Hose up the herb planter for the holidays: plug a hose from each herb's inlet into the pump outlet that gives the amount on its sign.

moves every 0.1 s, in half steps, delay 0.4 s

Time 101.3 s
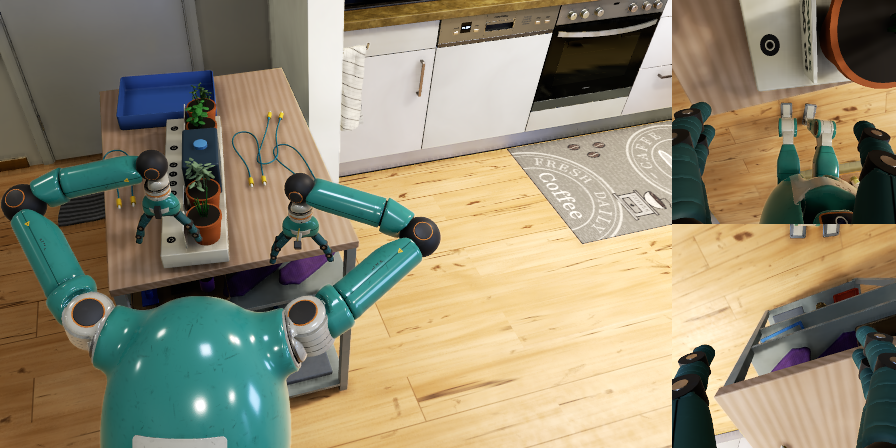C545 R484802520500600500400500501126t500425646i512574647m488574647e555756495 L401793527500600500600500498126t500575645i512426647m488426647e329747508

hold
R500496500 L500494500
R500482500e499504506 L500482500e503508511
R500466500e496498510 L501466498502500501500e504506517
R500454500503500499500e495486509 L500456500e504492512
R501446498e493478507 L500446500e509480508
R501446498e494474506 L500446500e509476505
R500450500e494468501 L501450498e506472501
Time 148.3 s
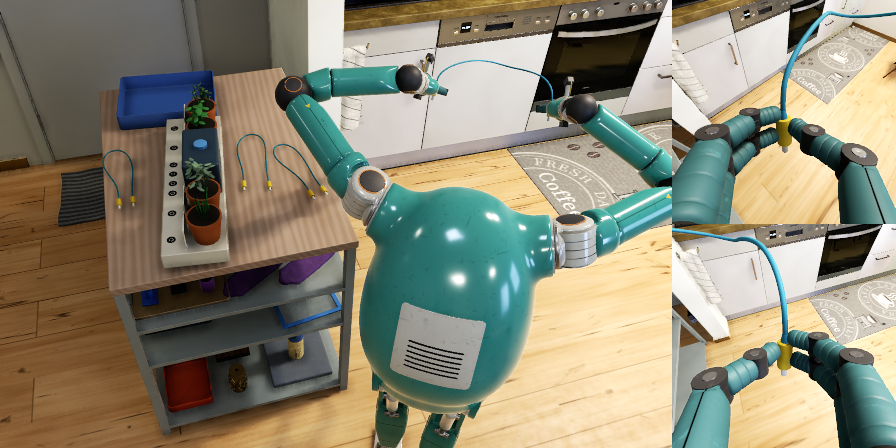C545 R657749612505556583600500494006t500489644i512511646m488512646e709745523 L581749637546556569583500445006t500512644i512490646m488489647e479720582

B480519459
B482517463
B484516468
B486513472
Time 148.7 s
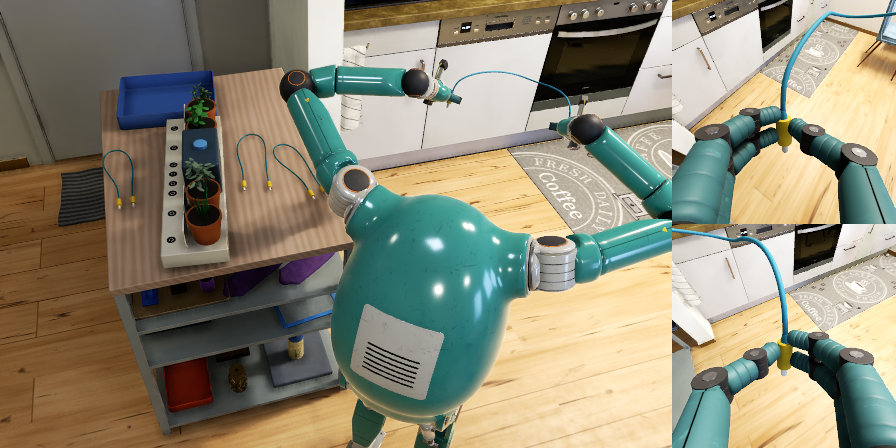C545 R662749590518556581598500479006t500489644i512511646m488512646e699745494 L591749627556556561574500432006t500512644i512490646m488489647e482720590

B488511477
B491508482
B494506487
B496504492
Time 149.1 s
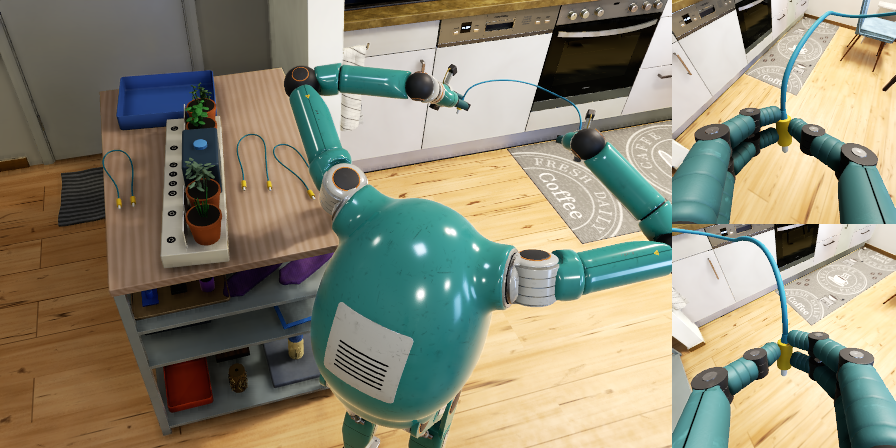C545 R663749576526556579595500468006t500489644i512511646m488512646e689745474 L596749620562556555566500425006t500512644i512490646m488489647e484720595

hold
hold
hold
hold
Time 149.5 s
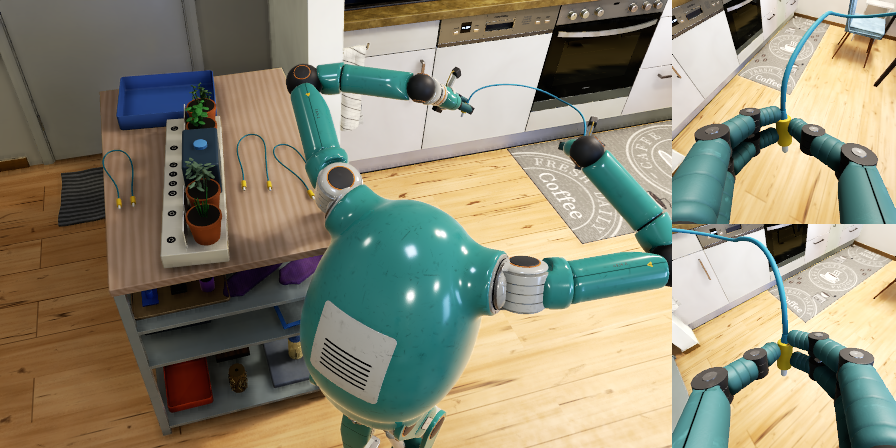C545 R663749569530556577593500464006t500489644i512511646m488512646e683744465 L599749616565556552562500422006t500512644i512490646m488489647e486720597

hold
hold
B499500499
B496501498
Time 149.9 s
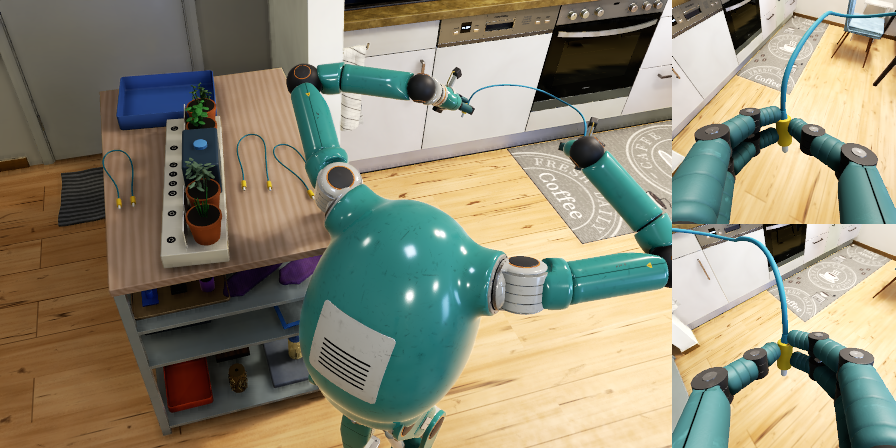C545 R663749569530556577593500463006t500489644i512511646m488512646e682744464 L599749616565556552562500422006t500512644i512490646m488489647e486720597

B491503495
B486504492
B482506489
B477507487
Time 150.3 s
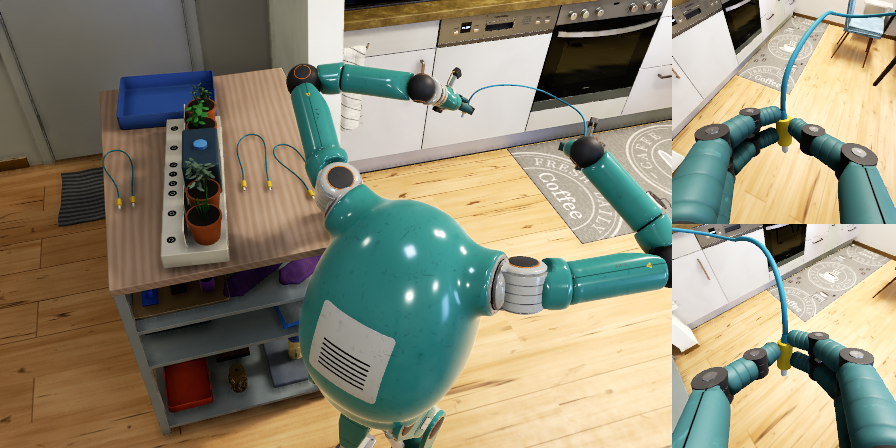C545 R663749568530556577593500463006t500489644i512511646m488512646e682744464 L599749616565556551562500421006t500512644i512490646m488489647e486720597

B473508484
B469510482
B465511479
B460513477
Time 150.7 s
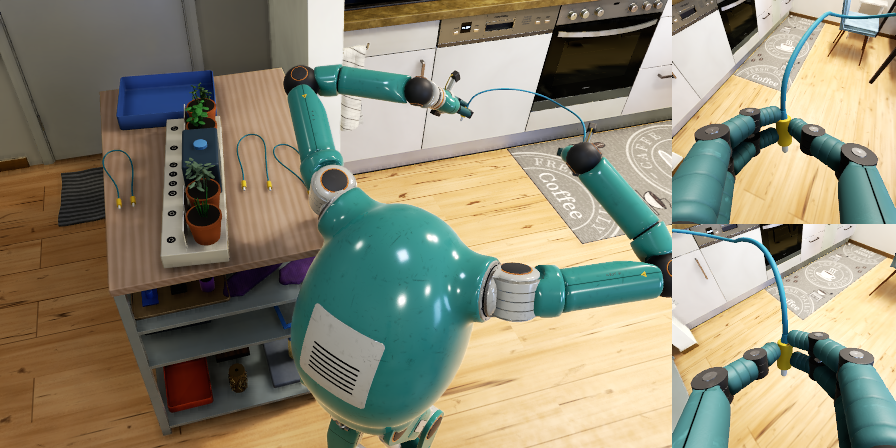C545 R660749561532556576592500461006t500489644i512511646m488512646e678744458 L597749611566556550560500420006t500512644i512490646m488489647e484720595

B457514475
B453515473
B450516470
B446517468
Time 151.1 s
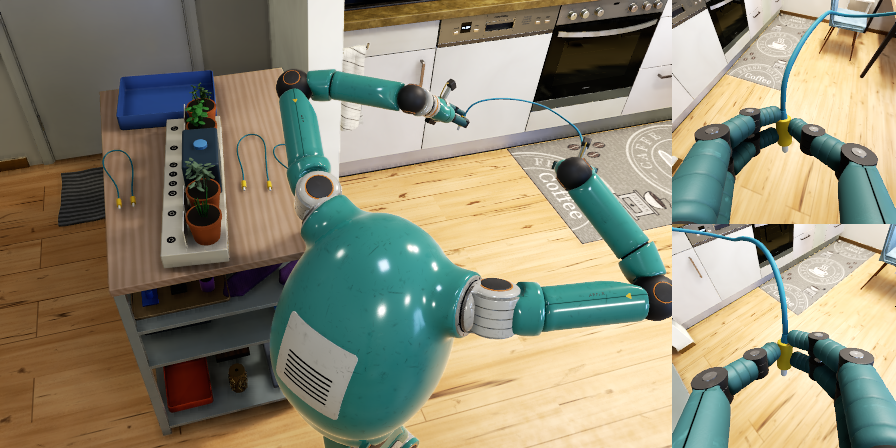C545 R653749546537556574590500456006t500489644i512511646m488512646e665744443 L593749599569556546555500417006t500512644i512490646m488489647e479720590

B443519467
B441520465
B439521463
B436521462
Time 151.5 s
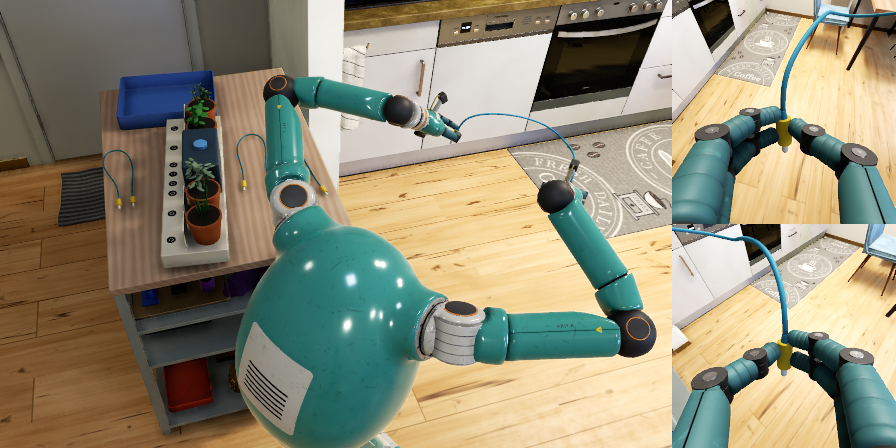C545 R641749524543556571586500448006t500489644i512511646m488512646e645745421 L585749582573556540548500412006t500512644i512490646m488489647e472720583

B434522461
B432523460
B430523459
B429523459
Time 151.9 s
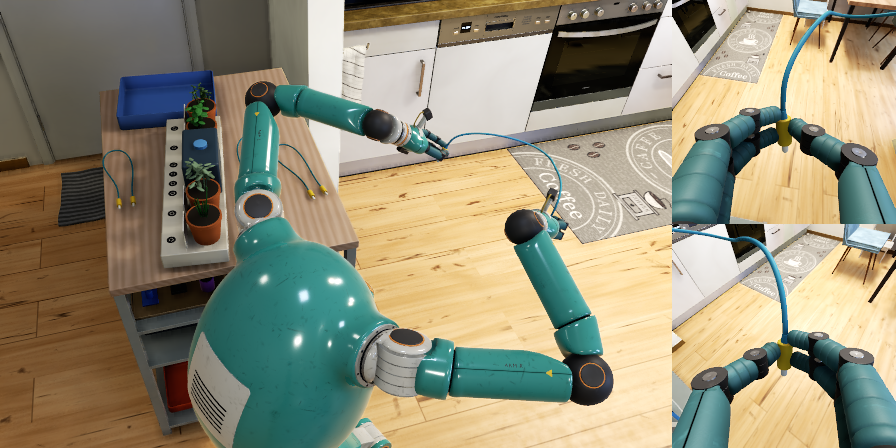C545 R623749499550556566580500440006t500489644i512511646m488512646e617744396 L574749562577556532538500408006t500512644i512490646m488489647e461720575

B429524458
B428525458
B428525457
B428524457
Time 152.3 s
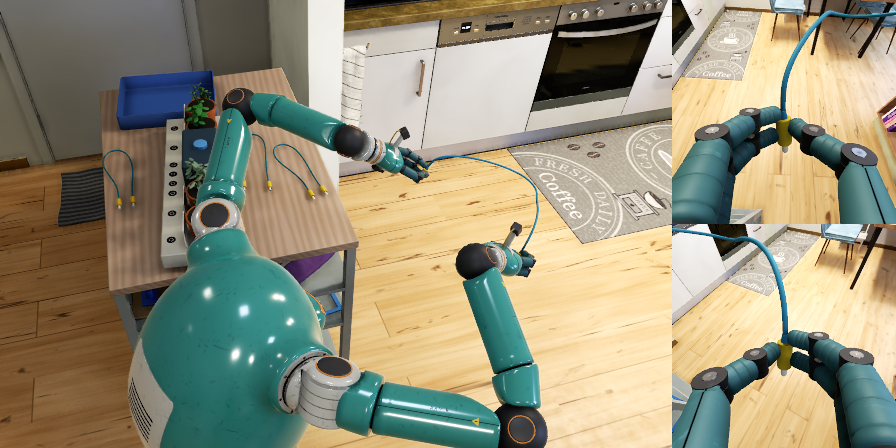C545 R599749472558556560572500430006t500489644i512511646m488512646e582745371 L558749541580556522527500404006t500512644i512490646m488489647e448720567

B428524457
B429524458
B430524459
B431523459
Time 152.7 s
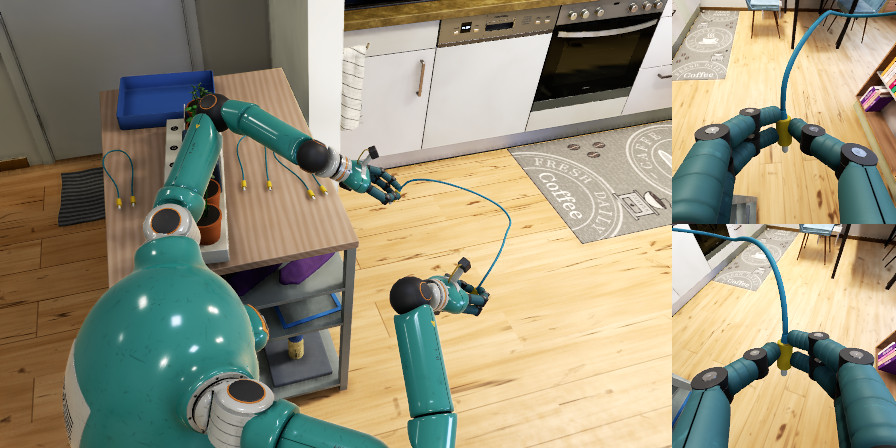C545 R571749447565556552562500422006t500489644i512511646m488512646e541745349 L539749520582556512515500401006t500512644i512490646m488489647e434720561

B432523460
B433522461
B435521462
B438521463
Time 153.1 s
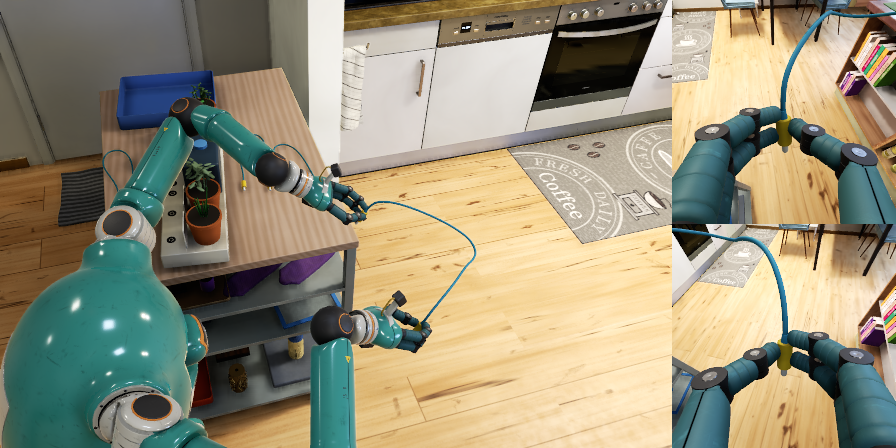C545 R541749426571556543552500415006t500489644i512511646m488512646e498745333 L518749503583556502502500400006t500512644i512490646m488489647e418720556

B441520465
B444519467
B447517469
B450516470
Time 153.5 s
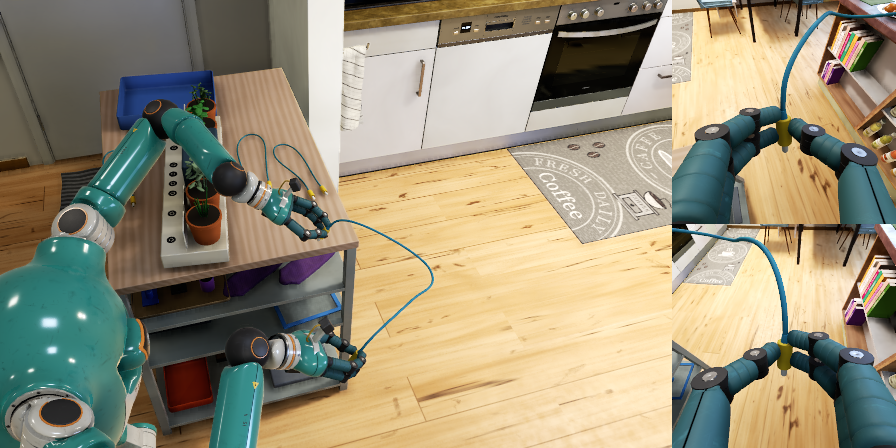C545 R510749410575556535542500409006t500489644i512511646m488512646e457745322 L496749489583556492490500400006t500512644i512490646m488489647e404720554

B453515472
B456514475
B460512477
B465511479
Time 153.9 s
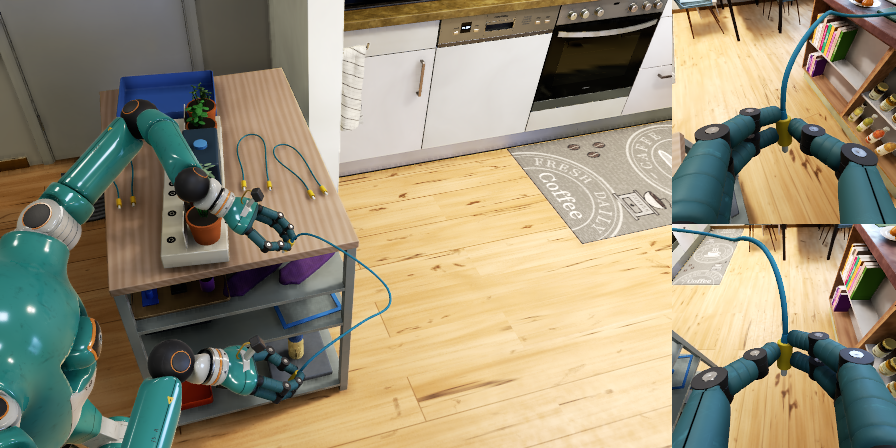C545 R480749399579556526532500405006t500489644i512511646m488512646e412745317 L475749479581556483480500402006t500512644i512490646m488489647e388720553

B469510481
B473509484
B477507487
B482505490
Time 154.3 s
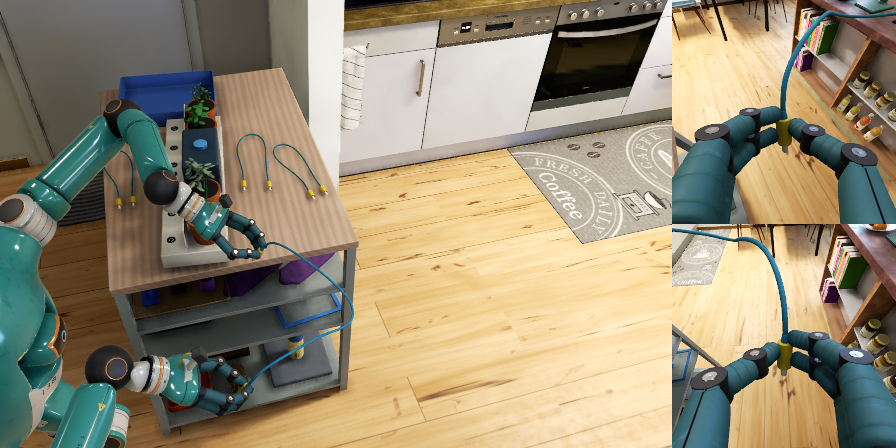C545 R462749394580556521526500403006t500489644i512511646m488512646e392745316 L462749474580556478474500404006t500512644i512490646m488489647e381720553

B486504492
B491503495
hold
hold
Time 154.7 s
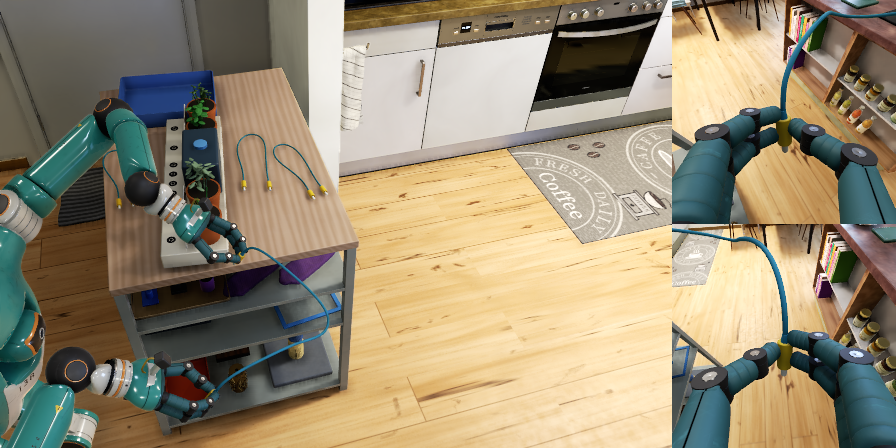C545 R449749391581556518521500402006t500489644i512511646m488512646e374745317 L453749471579556474469500405006t500512644i512490646m488489647e375720554

hold
hold
hold
hold
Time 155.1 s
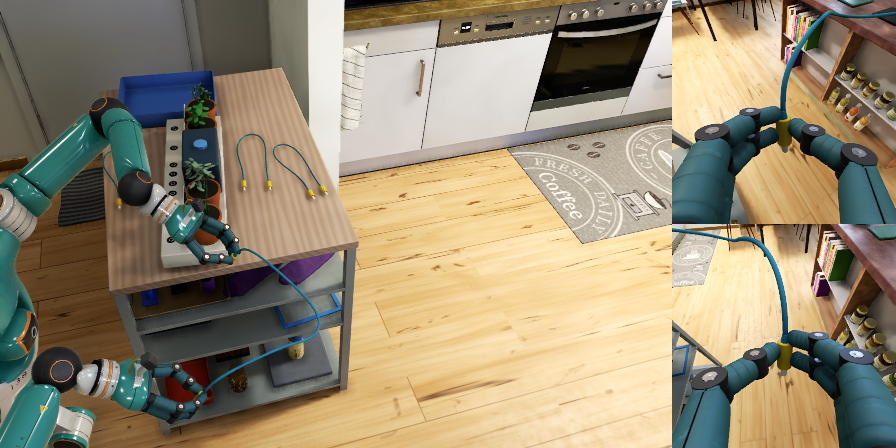C545 R445749390581556517520500402006t500489644i512511646m488512646e368744317 L450749470579556473468500405006t500512644i512490646m488489647e373720554

hold
hold
hold
hold
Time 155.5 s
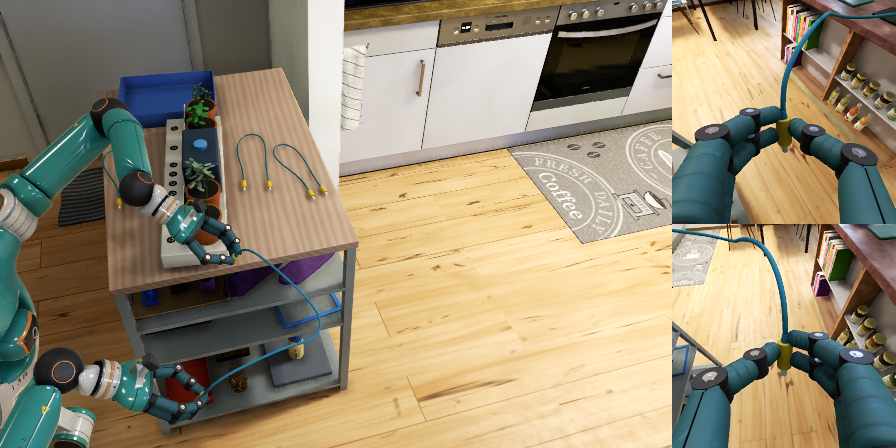C545 R445749390581556517520500402006t500489644i512511646m488512646e369744317 L450749470579556473468500405006t500512644i512490646m488489647e373720554

hold
B499503501
B497506501
B495509502
B494511503
B493514504
B491516504
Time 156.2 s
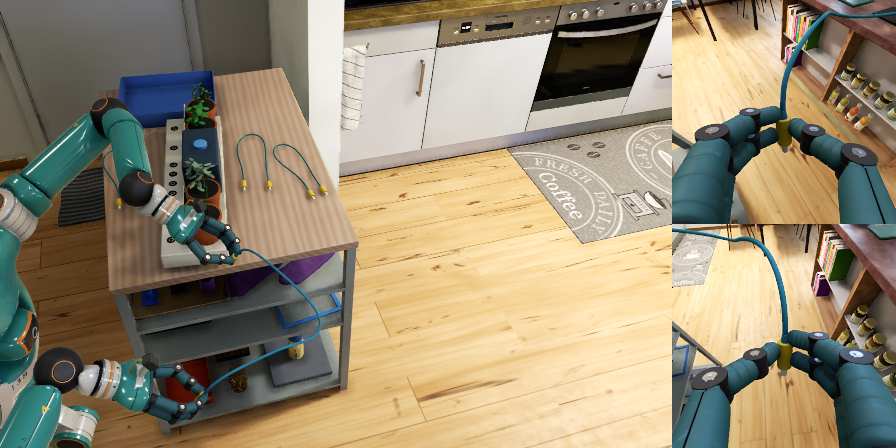C545 R445749390581556517520500402006t500489644i512511646m488512646e368744317 L450749470579556474468500405006t500512644i512490646m488489647e372720555

B489519504
B488521505
B487523506
B486525506
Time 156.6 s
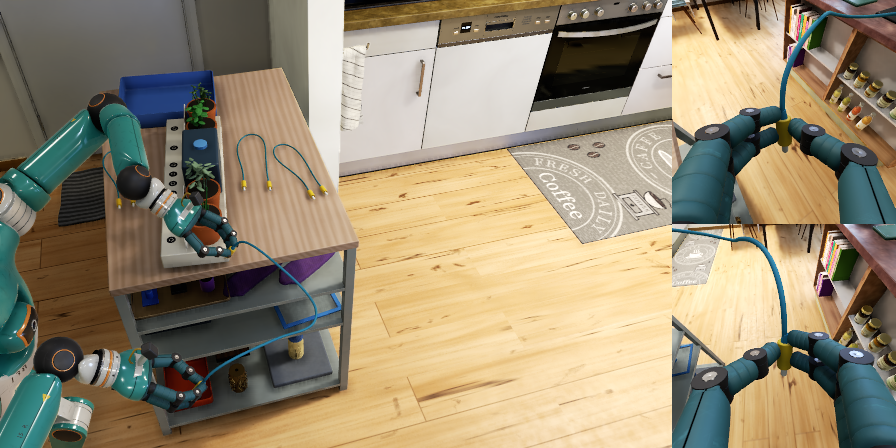C545 R443749396581556517521500402006t500489644i512511646m488512646e367744323 L448749476579556474469500405006t500512644i512490646m488489647e369720560

B485528506
B484530507
B483531508
B482533508
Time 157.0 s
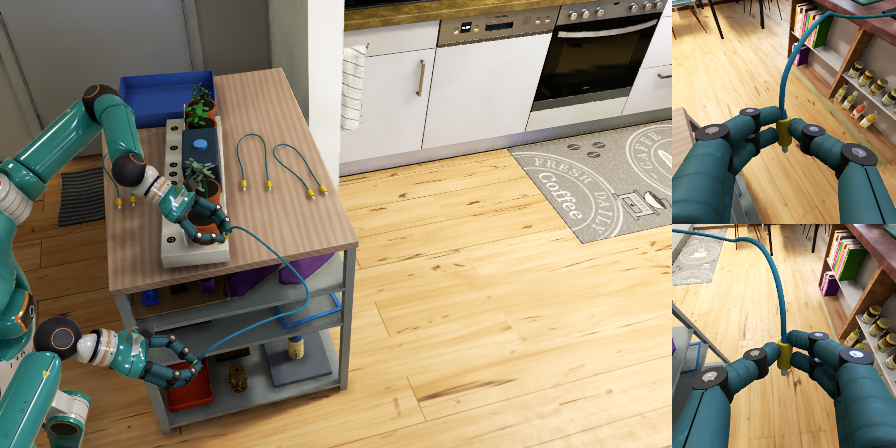C545 R440749407581556519522500403006t500489644i512511646m488512646e364744333 L443749488579556475470500405006t500512644i512490646m488489647e363720570

B481534508
B480536509
B479537509
B479538509
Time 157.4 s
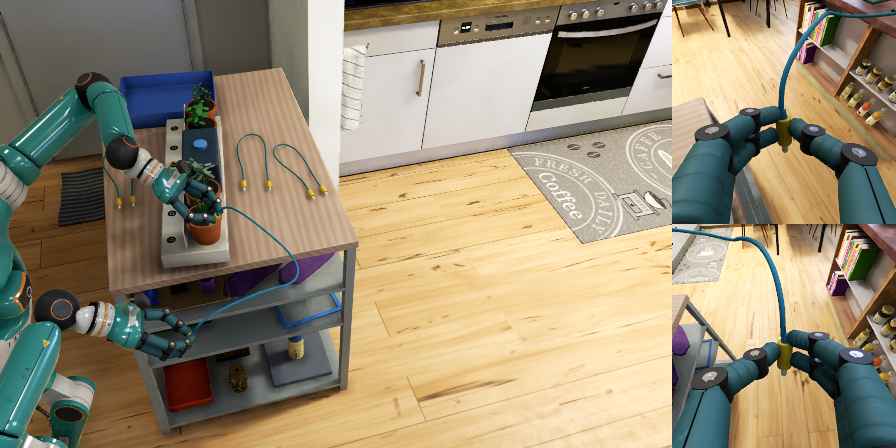C545 R434749423580556520524500403006t500489644i512511646m488512646e361744347 L435749503580556477472500404006t500512644i512490646m488489647e354720584

B479538509
B478539510
B478540510
B478541510
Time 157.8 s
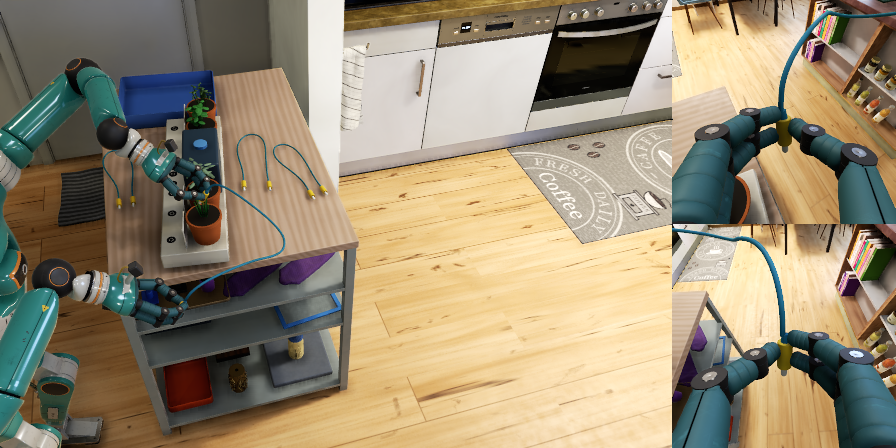C545 R427749442580556522527500404006t500489644i512511646m488512646e355744364 L426749522580556479475500403006t500512644i512490646m488489647e343720601

B478541510
B477540510
B477540510
B478540509
